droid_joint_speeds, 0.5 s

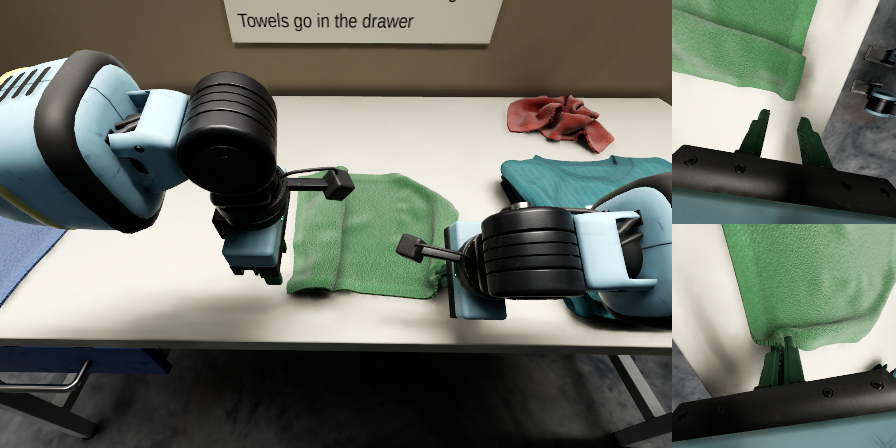R joints 124 45 -101 130 55 -80 1, 494 -162 823, 49 1 -87, 87 -2 49, 3. L joints 126 28 -87 113 85 -92 -7, 478 79 884, 17 -1 -99, -98 3 -17, 36. Torso joints 316. Base. Head 0 46. Camera 223 0 1217, 70 0 -72, 0 -100 0

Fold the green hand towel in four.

[0.00, 0.00, 0.00, 0.00, 0.00, 0.00, 0.00, 1.00, -0.12, -0.10, -0.02, -0.27, 0.11, 0.00, -0.16, 0.70, 0.000, 0.000, 0.000, 0.000, 0.00, 0.00]
